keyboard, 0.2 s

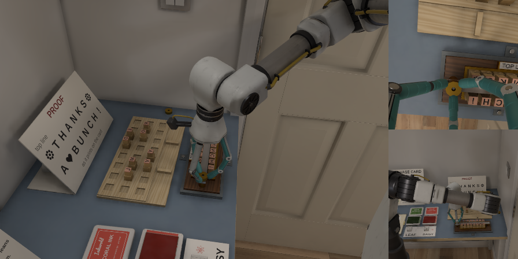R 53 633 576, -1 100 2, 52 -2 85, 19, tips 0 -16 199, 14 8 199, -14 8 199. Base. Camera 691, 3 64 77, 100 -5 0

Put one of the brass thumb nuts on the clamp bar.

> x13 thumb -1 -12 3 index 20 8 7 middle -17 10 6
